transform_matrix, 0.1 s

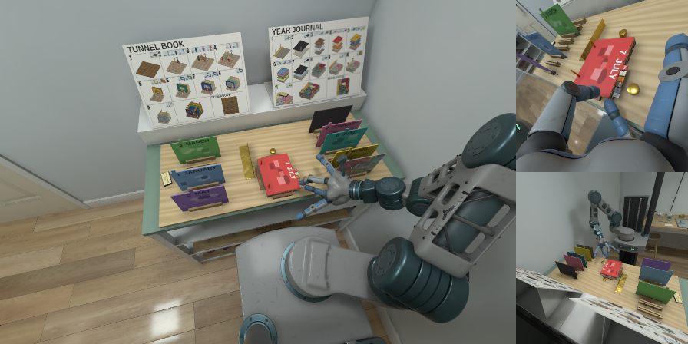R 328 -82 77, 52 65 -56, -19 -55 -81, 16, tips 0 -17 157, 121 0 140, 0 18 157, -120 0 142. Base. Head -10 58. Camera 8 151 738, 52 -9 -85, -17 -99 0
matrix: 0.834 -0.190 0.518 0.328 -0.527 -0.552 0.646 -0.082 0.163 -0.812 -0.561 0.077; gripper: 0.016; thumb: 0.000 -0.017 0.157; index: 0.121 0.000 0.140; middle: 0.000 0.018 0.157; ring: -0.120 0.000 0.142
base: 0.000 0.000 0.000
head: -0.173 1.014

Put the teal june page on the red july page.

matrix: 0.900 -0.076 0.430 0.343 -0.367 -0.666 0.649 -0.090 0.237 -0.742 -0.627 0.106; index: 0.123 0.000 0.139; ring: -0.123 0.000 0.138
